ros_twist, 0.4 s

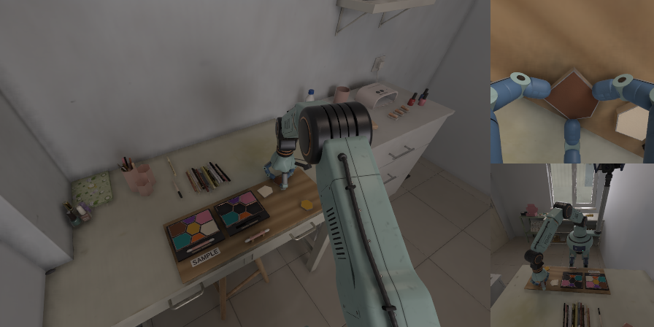R 544 -238 765, 1 0 -100, -12 99 0, 46, tips 0 -33 135, 27 15 133, -26 15 133. Base. Camera 50 172 1447, 65 -33 -68, -46 -89 0

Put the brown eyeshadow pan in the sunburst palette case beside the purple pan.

twist: {linear: {x: -0.001, y: 0.004, z: 0.034}, angular: {x: 0.00, y: 0.00, z: -0.04}}
gripper: {position: 0.031}
thumb: {thumb_x: 0.000, thumb_y: 0.006, thumb_z: -0.008}
index: {index_x: -0.006, index_y: -0.002, index_z: -0.003}
middle: {middle_x: 0.005, middle_y: -0.004, middle_z: -0.002}
cmd_vel: {linear: {x: 0.000, y: 0.000}, angular: {z: 0.000}}
